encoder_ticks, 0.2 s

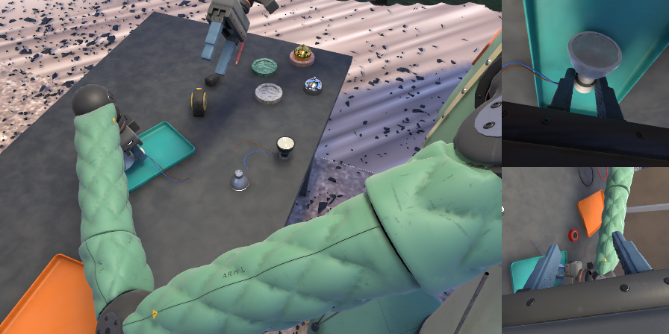R joints 54 38 -57 121 -85 61 -118, 612 49 330, -12 81 -57, -5 57 82, 70. L joints 46 34 -54 89 -111 88 115, 805 158 42, -8 -27 -96, 96 -28 0, 27. Torso joints 765. Camera 195 592 816, 33 -55 -77, -85 -52 0
2659,2485,1402,3430,1082,2745,709,70,2566,2436,1434,3060,781,3046,3360,27,765

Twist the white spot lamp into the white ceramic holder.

2659,2485,1402,3430,1082,2744,709,70,2562,2434,1432,3053,777,3038,3355,0,765
